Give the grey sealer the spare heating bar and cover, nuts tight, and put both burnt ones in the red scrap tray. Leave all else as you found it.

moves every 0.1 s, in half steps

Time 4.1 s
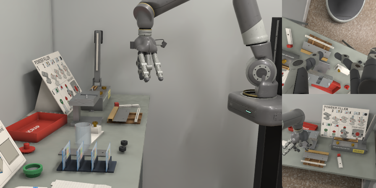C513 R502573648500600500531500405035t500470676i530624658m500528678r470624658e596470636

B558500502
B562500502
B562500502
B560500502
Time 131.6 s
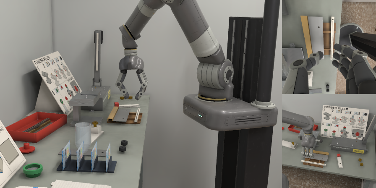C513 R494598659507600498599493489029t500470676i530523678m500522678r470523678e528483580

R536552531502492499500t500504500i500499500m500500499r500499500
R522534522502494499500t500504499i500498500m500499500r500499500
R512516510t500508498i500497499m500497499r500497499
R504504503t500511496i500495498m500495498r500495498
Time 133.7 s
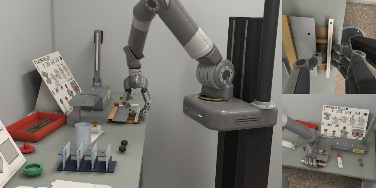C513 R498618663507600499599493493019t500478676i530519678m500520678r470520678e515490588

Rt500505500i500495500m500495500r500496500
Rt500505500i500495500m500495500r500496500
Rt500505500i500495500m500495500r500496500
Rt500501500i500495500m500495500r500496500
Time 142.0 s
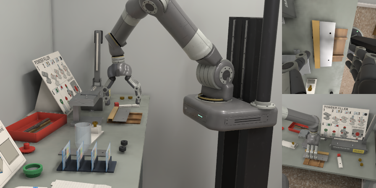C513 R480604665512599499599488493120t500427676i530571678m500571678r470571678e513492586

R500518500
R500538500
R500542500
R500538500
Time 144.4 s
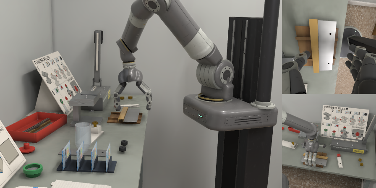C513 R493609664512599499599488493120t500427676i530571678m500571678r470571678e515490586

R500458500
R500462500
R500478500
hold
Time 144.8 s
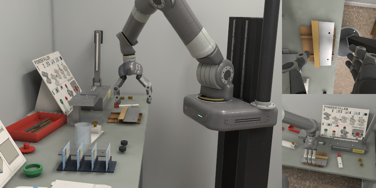C513 R493603663512599499599488493120t500427676i530571678m500571678r470571678e520487584

hold
hold
Rt500497501i500509500m500503501r500509500
Rt500490501i500524496m500510501r500524496
Rt500484501i500539488m500515501r500539488
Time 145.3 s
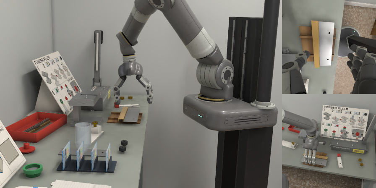C513 R493603664512599499599488493129t500423677i530581678m500575679r470581678e520487585

Rt500486500i500536485m500515499r500536485
Rt500492500i500526486r500526486
Rt500495499
Ri500507495m500502500r500507495
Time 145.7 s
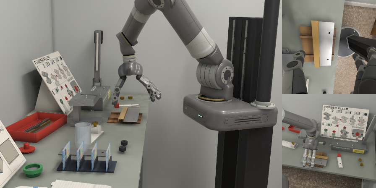C513 R493603664512599499599488493152t500410677i530618662m500589678r470618662e520487585

Ri500506496r500505496
R497500499t500504499i500505496m500495500r500505496
R485498501501500502500t500512500m500487500
R470498502500500504500t500511500m500488500
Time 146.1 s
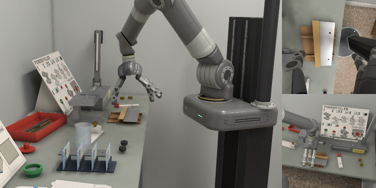C513 R492603663512599499599488493152t500411676i530624657m500587678r470624658e519488584

R461514502501500506500t500510500m500489500
R457530504502500508500t500508500m500489500
R465532502501500506500t500507500m500489500
R477522503500500504500t500506500m500489500
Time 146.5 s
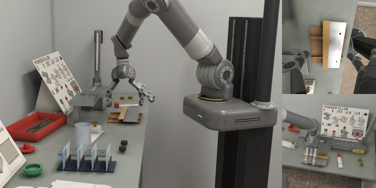C513 R483607664507600500599493493124t500424677i530625657m500571678r470625657e514491586

R487510502t500506499m500489500
Rt500507499m500489500
Rt500508499m500489500
Rt500509500m500488500
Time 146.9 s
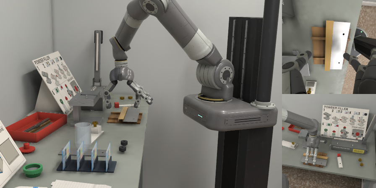C513 R481609664506600500600494493100t500432676i530625657m500556678r470625657e513492586

Rt500509500m500488496
Rt500509500m500488491
Rt500509500m500487484
Rt500510500m500488486
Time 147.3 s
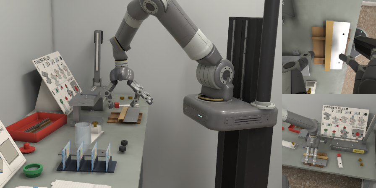C513 R481609664506600500600494493074t500442676i530625657m500539669r470625657e513492586

Rt500510499m500490491
Rt500511493m500497497
Rt500512488m500497499
Rt500512484
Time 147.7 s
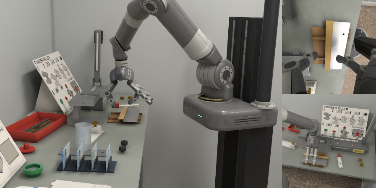C513 R481609664506600500600494493052t500456670i530625657m500531660r470625657e513492586

Rt500512488m500498500
Rt500509494m500499500
Rt500497505i500498502m500496499r500499501
Rt500494504i500500501m500499500r500501500
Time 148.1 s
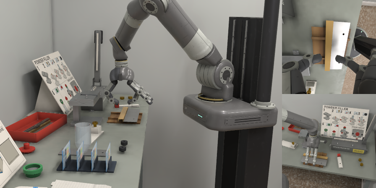C513 R481609664506600500600494493038t500467660i530625657m500528660r470624657e513492586

Rt500499498
Rt500504496
Rm500501500r500499501
R500506500i500501499
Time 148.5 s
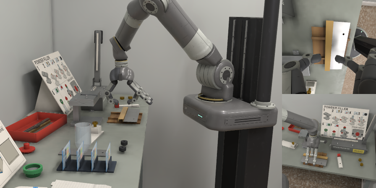C513 R481609664506600500600494493038t500466659i530624658m500528660r470624658e513492586

R500524500t500503499r500501499
R500542500
R500548500499500498500
R500542500
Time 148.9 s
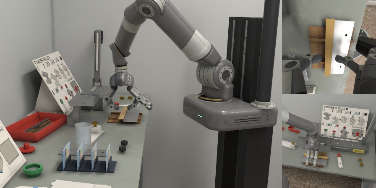C513 R481617664507600499600493493037t500468658i530623658m500528660r470624658e509496587

R500530500i500502498
R500518500
R502508499
hold
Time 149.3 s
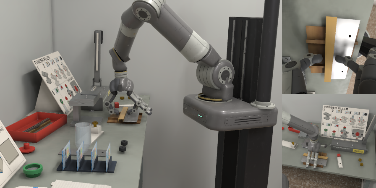C513 R481622664507600499600493493036t500469658i530623659m500528660r470623658e506498588

R500500500
Rt500505500i500502498m500496500
hold
Rm500496500
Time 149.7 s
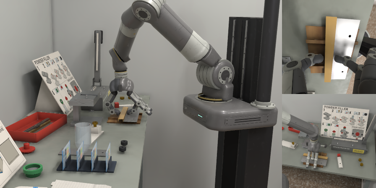C513 R481622664507600499600493493029t500472658i530622659m500525660r470623658e506498588

Rt500503500m500496500
Rt500503500m500496501
Rt500503500m500496501
Rt500504500m500496501
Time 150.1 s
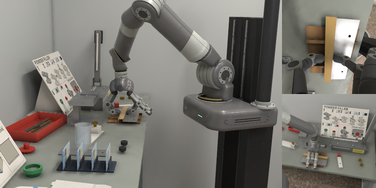C513 R481621664507600499600493493022t500475658i530622659m500521660r470623658e506498588

Rt500504500m500501500
Rt500501499i500502498m500497499r500501499
Rt500503497i500499500m500493496r500498502
Rt500504496i500495504m500488494r500494505
Rt500505497i500493506m500489495r500491507
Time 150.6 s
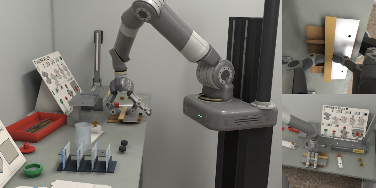C513 R481622664507600499600493493019t500477657i530617664m500519659r470620661e506498588

Rt500506498i500494504m500489496r500491507
Ri500495503r500494504
Rt500507497i500496503r500497502
Ri500492505
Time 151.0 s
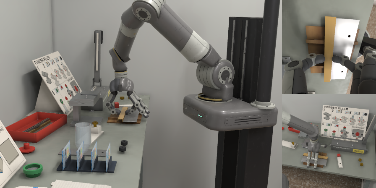C513 R481622664507600499600493493019t500476657i530610669m500518659r470607671e506498588

hold
Ri500497501
R500496500i500498501r500502498
R500490500i500496502
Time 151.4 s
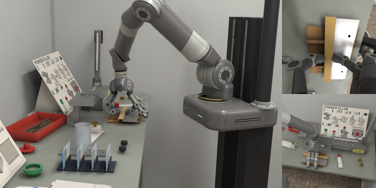C513 R481622664507600499600493493019t500477657i530604672m500518659r470606672e506498588

R500486500
R500480500
R500470500t500508497i500497501m500489495
R500462500m500489495
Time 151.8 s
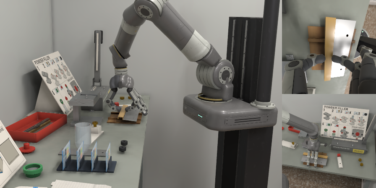C513 R481617664506600499600494493017t500478657i530599675m500518660r470602674e509495587

R501456502i500497501
R499454507i500497501m500488494
R496452524500504500500i500497501
R491446540
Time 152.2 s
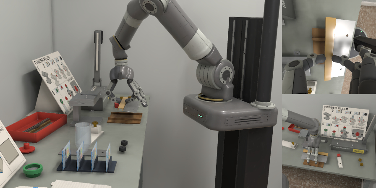C513 R481607667506600500599494492017t500478658i530595676m500518660r470602674e513492587

R480436555500504500500
R470430562
R461428564
R451436567
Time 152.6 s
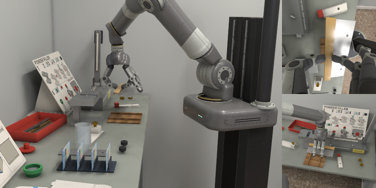C513 R476593678506600500599494490017t500478658i530594676m500518660r470602674e512490596

R444452571500498500500
R438470573
R434484578501498502500
R432494579
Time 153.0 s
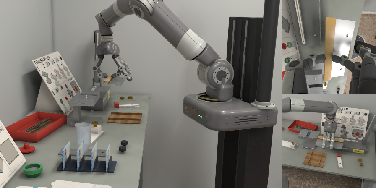C513 R461584696507600499599493491017t500478658i530594676m500518660r470602674e503497611

R432500579501498502500
R432504579
R435514580500498504500
R439528575500496504500
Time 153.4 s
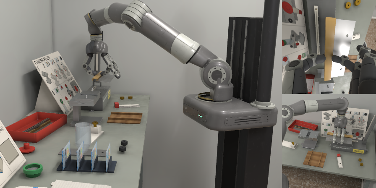C513 R446585714507600499599493493017t500478658i530594676m500518660r470602674e495510631

R450544565
R462552548
R478546527
R489534510
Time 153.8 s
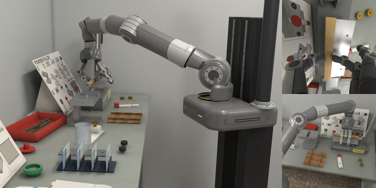C513 R438595725506600499600493494017t500478658i530594676m500518660r470602674e492524646

R496516502
hold
hold
hold
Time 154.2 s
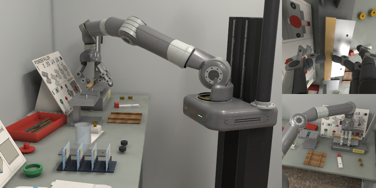C513 R437597725505600499600495494017t500478658i530594676m500518660r470602674e492524646

R499512498501500493500
R499522498501500484500m500487493
R498526501499500485500
R498520501500500491500
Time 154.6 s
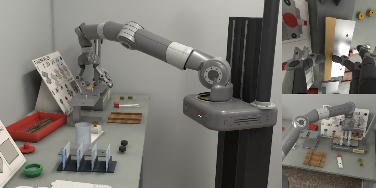C513 R437601725514599500599486494017t500478658i530594676m500518660r470602674e490530649

R502514499
R500514500
R500514500
R500514500
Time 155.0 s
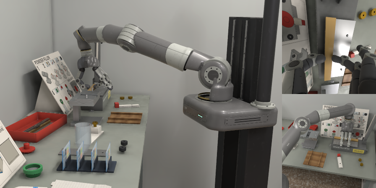C513 R437605725515599500599485494017t500478658i530594676m500518660r470602674e490533649

R500512500
R500512500t500505498m500490495r500505497
R502508499t500502499m500497498r500502499
Rt500499500m500501500r500501500
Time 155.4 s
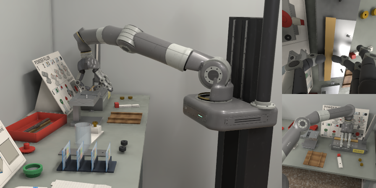C513 R437607725515599500599485494017t500478658i530594676m500517660r470603674e489533649

Rt500498500m500503501r500499500
Rt500496500m500504501
Rt500495500m500505501r500498502
Rt500495500i500514493m500507500r500510494
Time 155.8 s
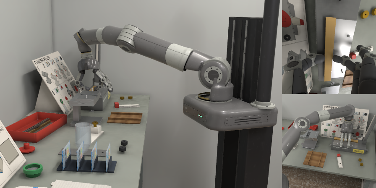C513 R438607725515599500599485494022t500475658i530594676m500521661r470601674e489533649

Rt500497500i500517491m500505500r500516489
Rt500499500i500517490r500513491
Ri500516489m500500499r500510492
R500500500i500513490r500510492
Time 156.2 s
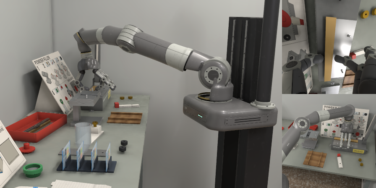C513 R437607725515599500599485494031t500472658i530612667m500526661r470615665e489533649

Ri500510492r500508493
hold
hold
R500484500r500505496
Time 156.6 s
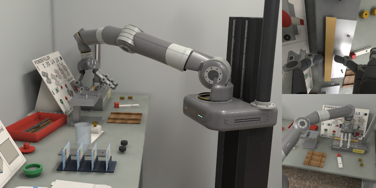C513 R437607725515599500599485494030t500472658i530624658m500525660r470620661e489533649

R500466500r500505496
R500456500
R500454500
R500456500
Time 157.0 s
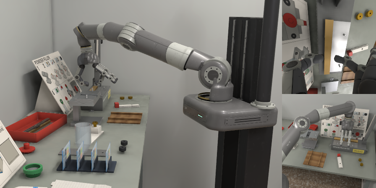C513 R437598725515599500599485494030t500472658i530624657m500525660r470624657e491530650

R502462499499500498500
R500478500
R500494500
hold
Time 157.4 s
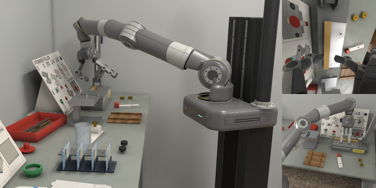C513 R437593725516599500599484494030t500472658i530624657m500525660r470625657e492530651

hold
Rm500501501
Rt500493508m500508508
Rt500475519m500528518
Rt500451520m500550518
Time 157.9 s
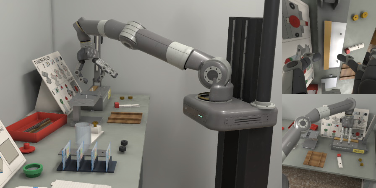C513 R437593725516599500599484494049t500464667i530624657m500536670r470625657e492530651

Rt500447511m500554509
Rt500462501
Rt500478496m500517497
hold
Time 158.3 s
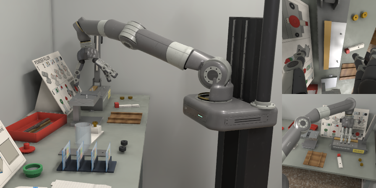C513 R437593725516599500599484494152t500410677i530624657m500589678r470625657e492530651

hold
R510500502500484500500t500502499m500496500
R520500504501464502500t500511499m500488500
R530498503499444503500t500511500m500488500
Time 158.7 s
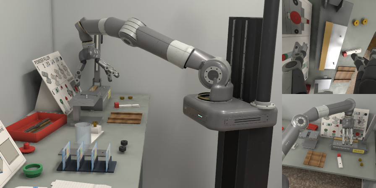C513 R440593726515599502598485513143t500416676i530624657m500581679r470625657e492526648

R539498503499428503500t500510499m500489499
R544500507501420502500t500508500m500489500
R548500507501414502500t500507500m500488500
R548500507500412500500t500506500m500488500
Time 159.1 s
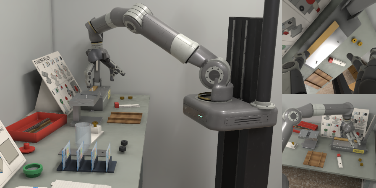C513 R450594728509599509571487569119t500425676i530624657m500567678r470625657e497511640

R549498509498412501500t500507500m500488500
R549500509498412501500t500507499m500488500
R550500511498412501500t500508499m500488500
R548500512497412499500t500509500m500488500
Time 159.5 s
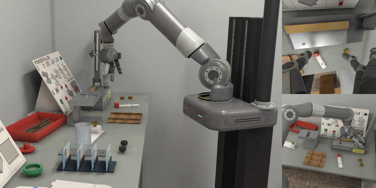C513 R461594730501599511510489599096t500433676i530624657m500553678r470625657e508498640

R546500515499412498500t500509500m500488500
R542502517497412499500t500510500m500488500
R539502521497412499500t500510500m500488500
R537504524497412499500t500510500m500488500
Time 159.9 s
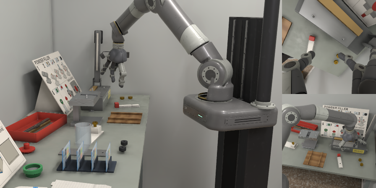C513 R470595734494600508445490583071t500444676i530624657m500538678r470625657e519491647

R532504529499412498500t500509500m500488500
R531506531499412498500t500511500m500495500
R528506533499412498500t500512500m500495500
R526506534499412498500t500512500
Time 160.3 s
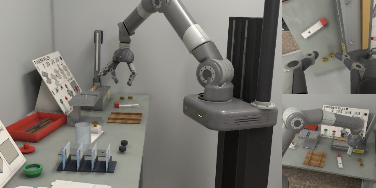C513 R476596741492600503405492529050t500456676i530624657m500530678r470625657e527491657

R526506534498412496500t500512500
R527510536500412496500t500512500
R525512537501412497500t500503499i500499501m500495499r500499501
R521516534502412499500t500503500i500501499m500500499r500500499
